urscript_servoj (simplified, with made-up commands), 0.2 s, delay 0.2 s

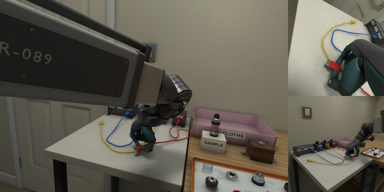R joints 35 76 49 34 -77 -94, 518 -210 14, -5 -5 -100, 63 77 -7, 0, tips 17 34 104, 19 61 104, 7 33 80, -9 30 73, -17 30 64. Torso joints 707. Base. Camera 36 -300 302, 96 18 -22, 20 -98 6
servoj([0.6118, 1.3319, 0.049, 0.5927, -1.3396, -1.6383])
rq_move(255)
set_thumb([0.017, 0.034, 0.104])
set_index([0.019, 0.061, 0.104])
set_middle([0.007, 0.033, 0.080])
set_ring([-0.009, 0.030, 0.073])
set_little([-0.017, 0.030, 0.064])
set_torso([0.707])
set_base([0.000, 0.000, 0.0000])

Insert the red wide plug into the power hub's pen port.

servoj([0.4883, 1.3452, 0.012, 0.5203, -1.0147, -1.0807])
set_thumb([0.018, 0.040, 0.101])
set_index([0.019, 0.056, 0.101])
set_middle([0.007, 0.032, 0.074])
set_ring([-0.009, 0.028, 0.067])
set_little([-0.015, 0.030, 0.059])
set_base([0.000, 0.000, 0.0001])
